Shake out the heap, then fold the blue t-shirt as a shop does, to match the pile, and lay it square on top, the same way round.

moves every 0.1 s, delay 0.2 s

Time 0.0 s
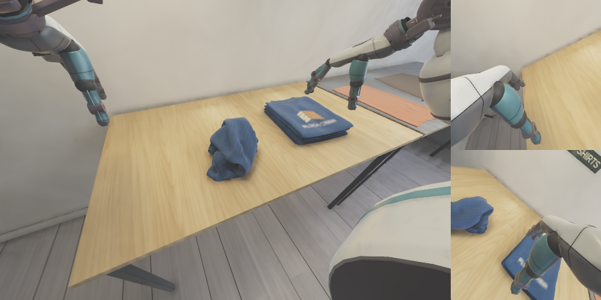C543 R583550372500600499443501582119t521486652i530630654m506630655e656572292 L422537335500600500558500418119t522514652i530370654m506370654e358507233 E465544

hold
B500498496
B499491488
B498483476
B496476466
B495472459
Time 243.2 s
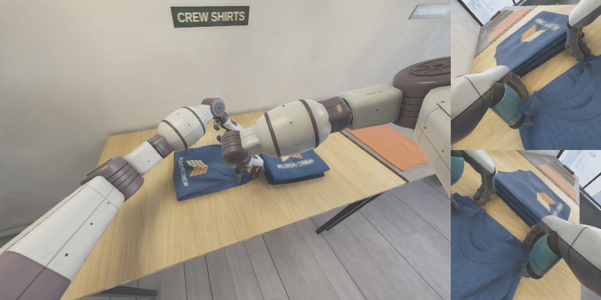C544 R521637353488599494589513544048t522525653i530594654m505593655e604531329 L506637403490599498403490478046t522474653i529407654m506408654e417590315 E495545

R498501500t501515497 L498502500500500501500t501487498i500509499m500506499
R499501500499500501500t500507499m500494500 L498501500500500501500t500491498i500507499m500506499
R498501499t500499501 L498501500500500501500t500496500i500504500m500504500
R498501499499500501500t500497502i500500501 L498502500500500501500t500499500i500501500
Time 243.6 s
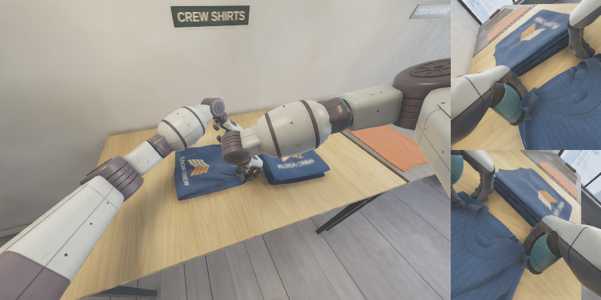C544 R520638352486599493588515544017t523544650i529579652m506583653e604532329 L505638403488599497403488478022t523459650i529419653m506415653e416590315 E495545

Rt499492502i500503501m500501501 Lt499502501i500499501m500501501
R499501500500500501500t499489502i501505502m500502501 L498502500500500501500t499503501
R498502499499500502500t499489502i501506502m500503501 Lt499506502i500498501m500500501
Rt500495501i501504502m500500501 L498503500499500501500i500497501m500499501
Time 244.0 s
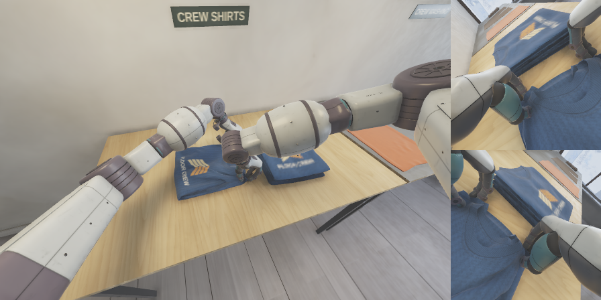C544 R520638352485599493588517544026t521536652i529581653m506584654e605532329 L505638403487599497403487478023t522461651i529419654m506417654e416589315 E495545

R498503500i500504502 L497504500499500502500t499508502m500500501
R498503500499499501500t500502500i500501501m500497500 L497504500t500503501
R498504500499499502500t500505500i500499500m500499500 L497504500t500497499i500501500m500502499
R498504500499500502500t501511498i500495498m500498499 L497504500500501502500t501490498i500505499m500503499
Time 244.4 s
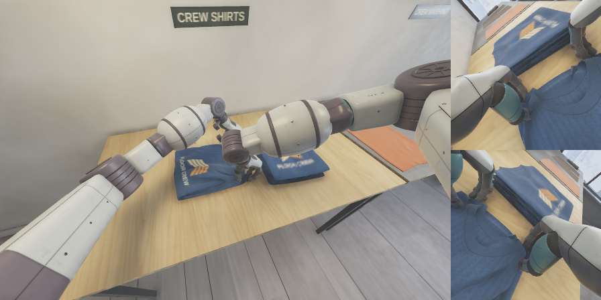C544 R519638352484598492588518544030t521533653i530583655m506583655e605532329 L504637403486599497404485478030t521466653i529417654m506416655e416589316 E495545

R498503499498500502500t501516496i500491497m500496498 Lt501486496i500509498m500504498
R498502499498500502500t502519495i500488497m500494498 L497504500499500502500t502482495i500512497m500506498
R498501500499500503500 L497503500499500502500t501483494i500511497m501506498
R498500500499500503500t501512496i500491498m500495499 L498502500500500502500t501485495i500509497m501506498
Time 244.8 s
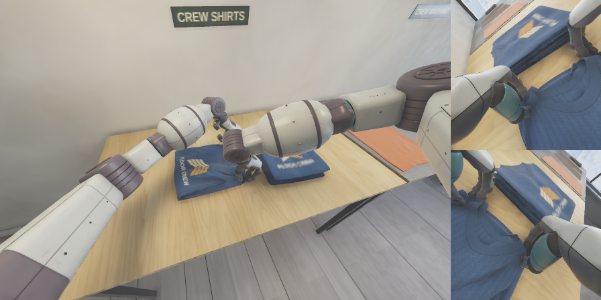C545 R519638351481598490587521544009t522548650i530575652m506579653e606533328 L503638402484599496404483478012t522454650i529424652m506421653e417588315 E495545

R499501499499500502500i500491498m500496499 L499501499500500502500i500507498
R499502499498500502500t501510497m500496500 L499501500499500502500t501488496i500508498m500504499
R499502500498500503500t501509497 L499502500499500502500
R499502500499500503500t501510497i499490497m500497500 L498502500500500502500t501487496i500509498m500504500
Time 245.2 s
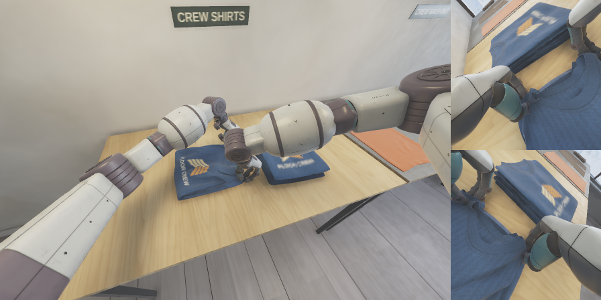C544 R518638351478597489587525543002t523551650i530573653m506574652e608534327 L503638402481598495404480479003t522449649i529427652m506425652e417587316 E495545

R499502499499500503500 L498502500500500503500i500510497m500505499
R498502499498500502500t501514495i500488496m500496499 L498503500t501486495
Ri500488496 Lt502485495i500512497m500506499
Rt502515495i500487496m501496499
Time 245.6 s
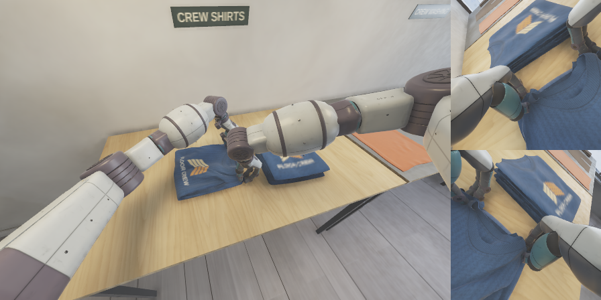C544 R517638350474596487586529543001t522551650i529572653m506572652e610534326 L502638402478597495405477478002t522449650i530427653m506426652e417586317 E495545

Rt502515494
Rt501516494i499486495m500496499 Lt501483494i499513496m500506498
Rt501517494i499485495 Lt501482493i499513495m500506498
L499503500
Rm500496498 Li500514495m500506498
Rt502518493i500484494m501495498
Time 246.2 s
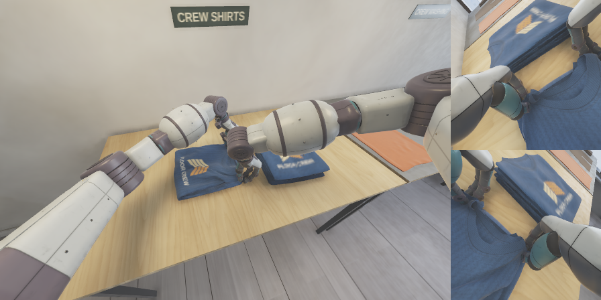C544 R517638350474596487586529543000t522551651i529572654m506570653e610534326 L502638402478597495405477478001t523450651i530428654m506428653e417586317 E495545

hold
Lt502481493i499514495
R500502500 Lm501506498
hold
Lm500507497
Lt502480492i499515495
Lm500507497
hold
R499501500 L499502501i500515494m501507497
R499498500 L499499501
R499494500 L498496500
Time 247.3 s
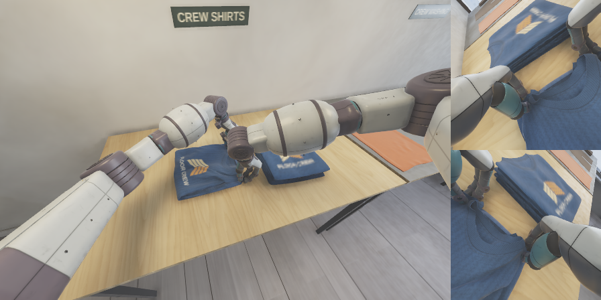C544 R517638350474596486586529543000t523551651i530572654m506570653e610534326 L502637402478597495405477479001t522450652i530428654m506429654e417586317 E495545

R498491500 L497492499
R497489499 L497489499
R497486498 L497486499
R496484498 L496485499
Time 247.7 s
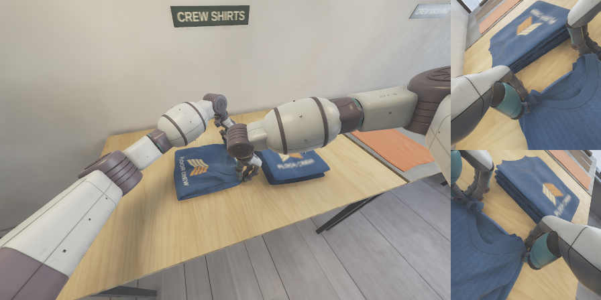C545 R516634350474596486586529543000t523551651i530572654m506570653e610533325 L501634401478597495405477478000t523450652i530429654m506429654e416585317 E495545

R496483499501499500500 L496482499
R495481499501499499500e494488502 L495481499500500499500
R494480498501500498500e493485503 L494480499
R493479497501500497500e491486504 L493480498500500498500
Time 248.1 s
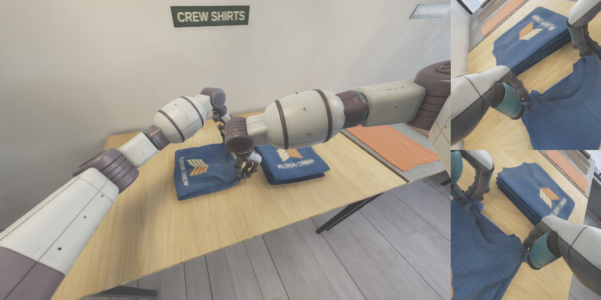C545 R514626349475596488586528544000t523551651i530572654m506570653e610528326 L499625401478598496405478478000t523450652i530429654m506429653e413583317 E495545

R493480497e492487503 L493480498500500498500
R493482497500500498500 L493483498
R494483499501500498500 L495482499500500499500
R494487498501500498500 L495488498500500498500
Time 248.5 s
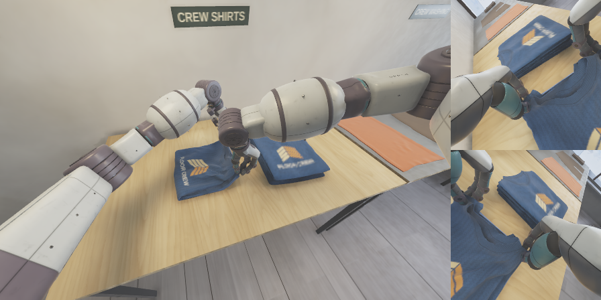C545 R511617349478597489587524544000t523551651i530573654m506570653e606523327 L496617400480598496404480478000t523450652i530429654m506429653e410580317 E495545

R495488499501500498500 L495489499
R495489499 L495490499
R496491499500499499500 L496491499
R498494499 L497493499500500499500
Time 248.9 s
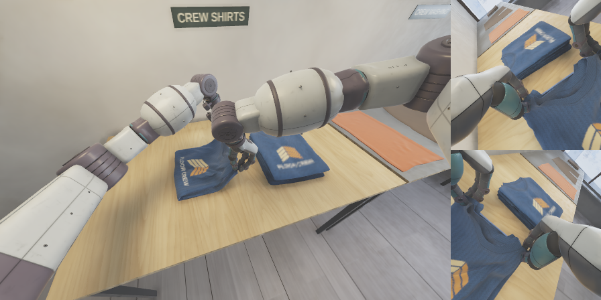C545 R509613348480598490587522544000t523551651i530573654m506570653e603520328 L494613400482598496404482478000t523450652i530429654m506429653e408579317 E495545

R499497499
hold
hold
hold
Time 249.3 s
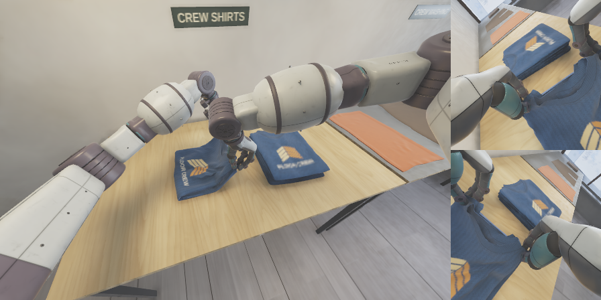C545 R509611348481598490587521545000t523551651i530573654m506570653e603519328 L493611399483598496404483478000t523450652i530429654m506429653e407579317 E495545

L500499500
R498496499501500499500 L498495500
R496491499 L497491499
R494489498 L496490499500500499500
R494490498500500499500e493491502 L495490499
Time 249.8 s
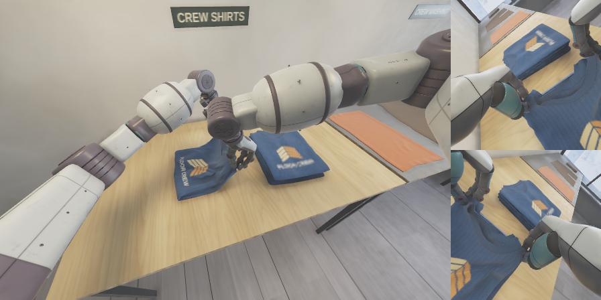C545 R508609347482598491587520545000t523551651i530573654m506570653e601518329 L493609399483599496404483478000t523450652i530429654m506429653e406578317 E495545

R495490498501500498500 L495489499
R495489499 L495489499500500499500e494494501
R495487499500500499500 L495487499
R495488498500500499500 L495488499
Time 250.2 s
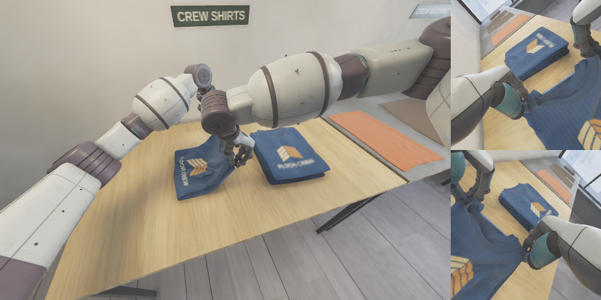C545 R506604347483598492587518545000t523551651i530573654m506570653e599514329 L491604398484599496404484478000t523450652i530429654m506429653e404575317 E495545

R495488498501500498500 L496488499500500499500
R495487498 L496487499
R494486498500500499500 L495486499500500499500
R495486498500500498500 L495485499
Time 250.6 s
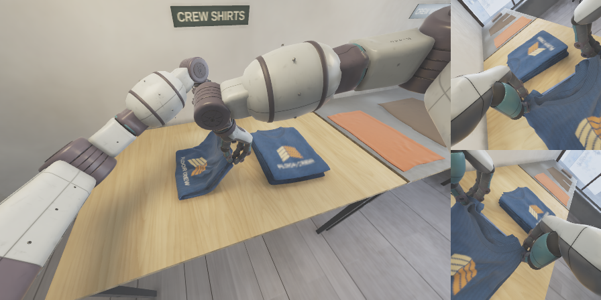C545 R503598346485599493588516545000t523551651i530573654m506570653e596511330 L489598398486599496404485478000t523450652i530429654m506429653e402573317 E495545

R495485498501500498500e490485500 L495485498500500499500
R495484498e490476497 L495484498
R495483498501500498500e489471496 L494482499501500499500
R496481498e489473495 L495481499
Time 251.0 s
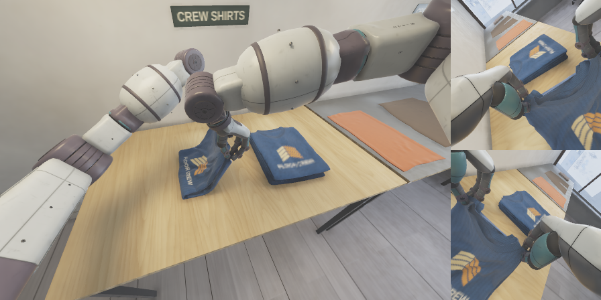C545 R501591345488599494588514545000t523552651i530573654m506570653e592504329 L486591397487599497403487478000t523450652i530429654m506429653e400571317 E495545

R497481498501501498500e491473494 L495481498500500498500
R499480499501500498500e490471492 L496481497
R499478500500499498500e494475492 L496478498500499499500
R500476500500498499500e499481492 L496475498500498499500
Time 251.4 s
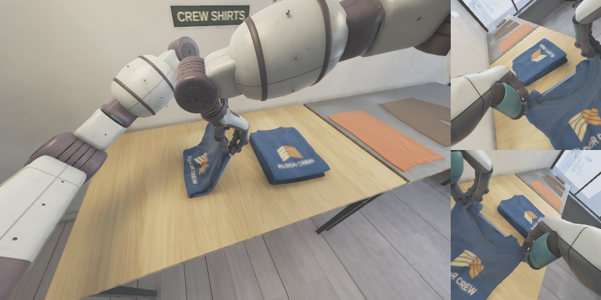C545 R500583344490599496589511545000t523552651i530573654m506570653e588492327 L485583396489599497403489478000t523450652i530429654m506429653e398568317 E495545

R500474499501498499500 L496474498500498499500
R501471499501498499500 L496472498500498499500
R501470499500497499500 L496471498500497499500
R501469500500497499500 L496468498501497499500
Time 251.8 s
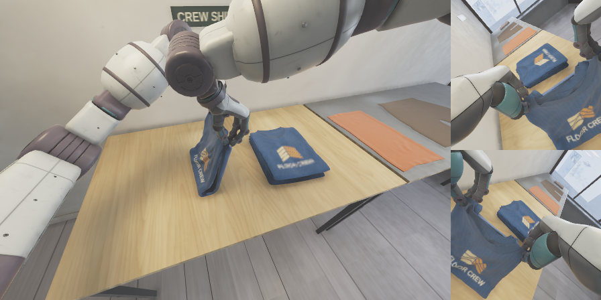C545 R500570344492600496587509548000t523552651i530573654m506569652e588484323 L483571396491600497404491475000t523450652i530429654m506430653e397563318 E495545

R502470499501497498500 L496469497501497499500
R502471498501497498500e502483489 L497471497500497499500
R502474499501497498500e503484490 L498474498500497498500e497486502
R502478499500497499500e504489492 L499478498500497498500
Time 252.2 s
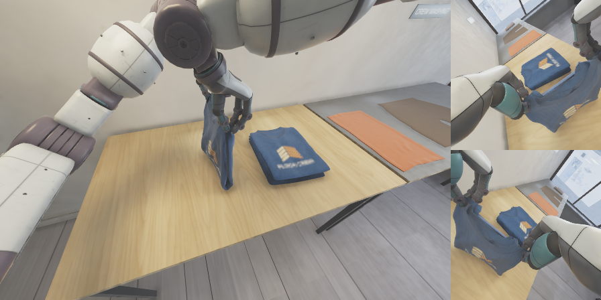C545 R501559344494600497586506551000t523552651i530573654m506569652e590478319 L481558395493600498405493471000t523450652i530429654m506430653e396557319 E495545

R504484499500495499500 L500483499501495499500
R507489500501492499500 L502489498501492499500
R512490501501490500500 L505491497500490499500
R517490501501489500500 L507490495500490499500
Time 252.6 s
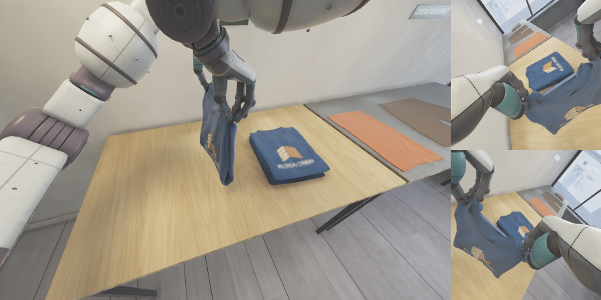C545 R503551344497600497581504558000t523552651i530573654m506569652e593475316 L481551394495600498407495463000t523449652i530429654m506430653e394554319 E495545

R524491501501489500500t501518493 L510491492501489500500
R528492501501489500500e536504482 L513491490501489500500
R532492502501489499500 L515492489501489499500
R533492503501490499500i499483494e540515482 L515493489501489499500
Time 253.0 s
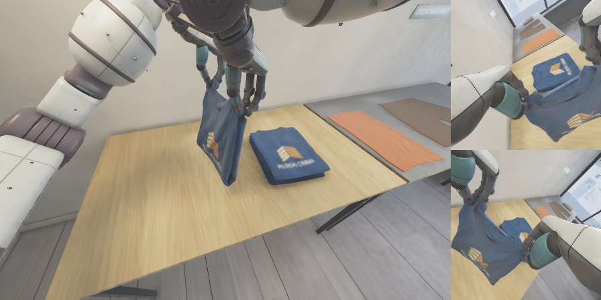C545 R512547344497600498570504571000t523552651i530573654m506569652e606476310 L486547391496600498415496448000t522449652i530429654m506430653e394553318 E495545

R521496502501494500500e527516490 L510496493
L504498498500498500500
Ri500482494m500496499
Rt502519492
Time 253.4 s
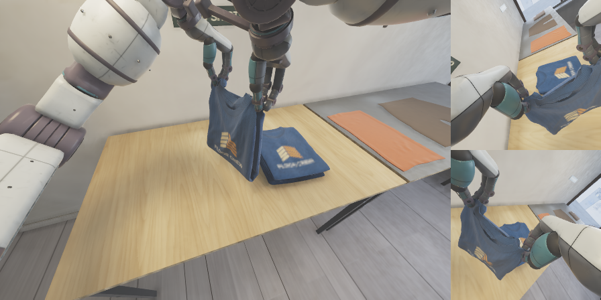C544 R521545345498600499563503578000t523552651i529573654m506569652e617481305 L490545388497600499420497440000t522449652i530429654m506430653e393552319 E495545

hold
Ri500482493m500496498
R502499499
R502499499m500496498 L502500500
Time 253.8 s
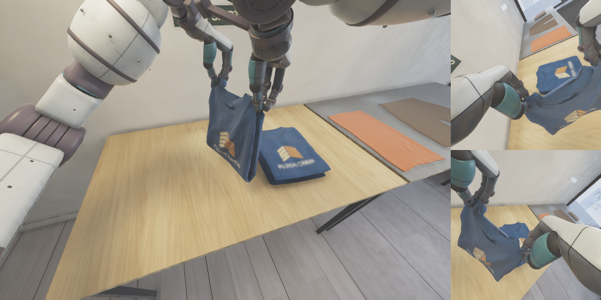C545 R521545345498600499563502578000t523551651i530572655m506568652e617481305 L490545388497600499420497439000t522449652i530429654m506430653e394552319 E495545

Rt501520492
hold
hold
hold
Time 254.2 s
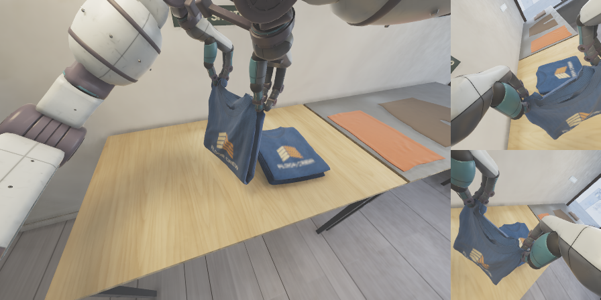C545 R522545345498600499563502578000t523552652i530572655m506566652e618481304 L490545388497600498420497439000t522449652i530429654m506430653e394552319 E495545

R517498503500494500500 L507497493500495499500
R534496505500489500500 L514494487501490499500
R543495504501488500500e546519468 L521493483501489499500
R544495503501488500500 L524494483501489500500
